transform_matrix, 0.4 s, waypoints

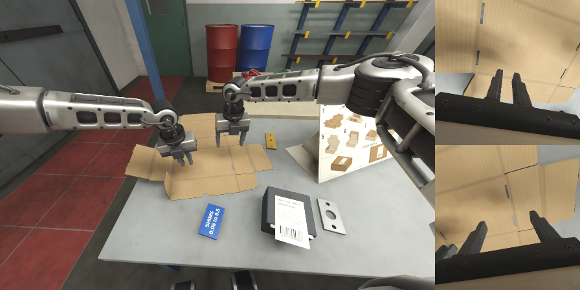R 518 -115 93, 1 2 -100, -3 -100 -2, 79. L 467 52 70, 6 -14 -99, 0 -99 14, 19. Base. Head -8 44. Camera 121 -11 475, 71 -10 -69, -14 -99 0
right matrix: 1.000 -0.026 0.011 0.518 -0.026 -1.000 0.015 -0.115 0.011 -0.015 -1.000 0.093; gripper: 0.079
left matrix: 0.998 0.000 0.060 0.467 0.008 -0.991 -0.135 0.052 0.060 0.136 -0.989 0.070; gripper: 0.019
base: 0.000 0.000 0.000
head: -0.139 0.766

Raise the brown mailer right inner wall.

right matrix: 1.000 -0.023 0.001 0.514 -0.023 -0.999 0.034 -0.208 0.001 -0.034 -0.999 0.085; gripper: 0.071
left matrix: 1.000 -0.009 -0.005 0.526 -0.009 -1.000 -0.003 0.033 -0.005 0.003 -1.000 0.030; gripper: 0.083
head: -0.140 0.765
